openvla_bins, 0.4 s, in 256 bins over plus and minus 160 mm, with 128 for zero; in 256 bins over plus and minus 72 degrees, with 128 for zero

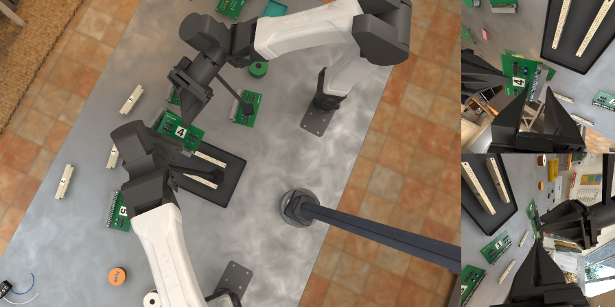R -98 -70 732, -63 73 27, -9 27 -96, 1. L -127 -13 734, -15 -38 91, -44 85 28, 33. Camera 866, 0 -15 -99

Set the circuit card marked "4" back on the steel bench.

128 128 128 128 128 128 0 128 127 128 128 128 128 44
